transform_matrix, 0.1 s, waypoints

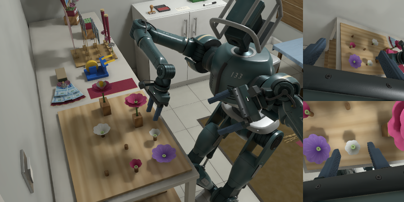R 402 -131 165, 34 -5 -94, -14 -99 0, 57. L 378 221 386, 75 -49 -45, -41 -87 27, 110. Base. Camera 932 735 1021, -41 -68 -61, -84 55 -4
right matrix: 0.932 -0.139 0.335 0.402 -0.131 -0.990 -0.047 -0.131 0.339 0.000 -0.941 0.165; gripper: 0.057
left matrix: 0.525 -0.411 0.745 0.378 0.017 -0.871 -0.492 0.221 0.851 0.271 -0.450 0.386; gripper: 0.110
base: 0.000 0.000 0.000

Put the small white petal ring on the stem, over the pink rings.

right matrix: 0.924 -0.212 0.319 0.402 -0.200 -0.977 -0.070 -0.120 0.327 0.001 -0.945 0.108
left matrix: 0.525 -0.411 0.745 0.378 0.017 -0.870 -0.492 0.220 0.851 0.272 -0.450 0.386
base: 0.000 0.000 0.001
